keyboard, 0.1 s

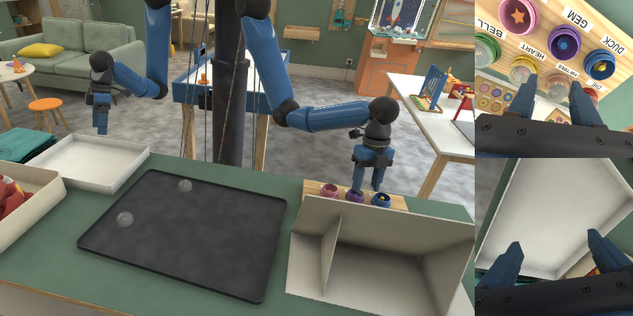R -465 491 918, -12 95 -29, 54 -18 -82, 94. L 394 513 661, 1 99 -17, 99 1 12, 47. Base. Camera 625, 2 55 84, 100 -4 0

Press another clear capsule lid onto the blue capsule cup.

L> d21 f2 w6 x11
